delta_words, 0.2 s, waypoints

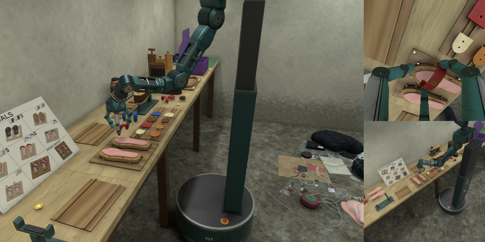R -314 580 1125, 1 100 0, 95 0 -32, 67, tips 0 -33 150, 40 23 152, -40 23 152. Base. Camera 1465, 0 44 90, 100 0 0

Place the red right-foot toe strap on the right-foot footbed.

R right 6 down 8 near 32 cw 1 close 15t500500500i483490496m517491496 B500500500
